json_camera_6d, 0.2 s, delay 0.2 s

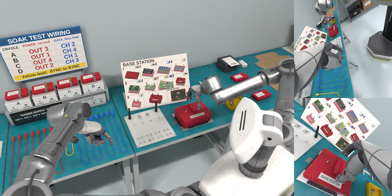R 265 28 1331, 1 76 65, -36 -60 71, 80, tips 11 3 134, 26 99 136, 7 99 135, -11 44 69. L -214 202 954, -11 81 58, -80 28 -53, 0, tips 27 -85 102, 31 -119 131, 6 -44 70, -11 -41 63. Base. Camera 998, -1 -76 -65
{"right": {"position": [0.265, 0.028, 1.331], "rotation": [-0.934, 0.237, -0.266, -0.356, -0.602, 0.714], "gripper": 0.080, "thumb": [0.011, 0.003, 0.134], "index": [0.026, 0.099, 0.136], "middle": [0.007, 0.099, 0.135], "ring": [-0.011, 0.044, 0.069]}, "left": {"position": [-0.214, 0.202, 0.954], "rotation": [0.592, 0.522, -0.614, -0.799, 0.277, -0.534], "gripper": 0.000, "thumb": [0.027, -0.085, 0.102], "index": [0.031, -0.119, 0.131], "middle": [0.006, -0.044, 0.070], "ring": [-0.011, -0.041, 0.063]}, "base": [0.000, 0.000, 0.000]}

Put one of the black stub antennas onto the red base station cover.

{"right": {"position": [0.259, 0.026, 1.331], "rotation": [-0.935, 0.237, -0.265, -0.356, -0.602, 0.715], "gripper": 0.075, "thumb": [0.012, 0.007, 0.134], "index": [0.026, 0.097, 0.136], "middle": [0.007, 0.096, 0.135], "ring": [-0.011, 0.044, 0.072]}, "left": {"position": [-0.213, 0.202, 0.954], "rotation": [0.592, 0.522, -0.614, -0.799, 0.277, -0.534], "gripper": 0.000, "thumb": [0.027, -0.085, 0.103], "index": [0.031, -0.119, 0.131], "middle": [0.006, -0.043, 0.070], "ring": [-0.010, -0.040, 0.064]}, "base": [0.000, 0.000, 0.000]}
